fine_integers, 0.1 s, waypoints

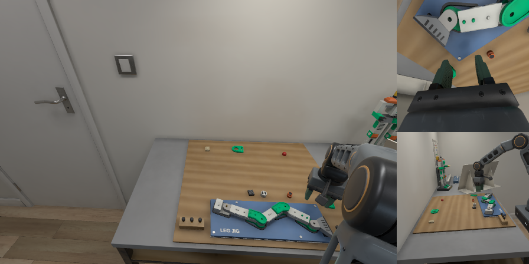R 433 -211 88, 0 1 -100, 45 89 0, 48. Base. Camera 28 173 622, 82 6 -57, 7 -100 0
43253,-21052,8818,-7326,-30510,-90,4816,0,0,0

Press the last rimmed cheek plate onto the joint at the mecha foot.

44535,-26465,8412,-4371,-31092,46,4816,-8,1,8
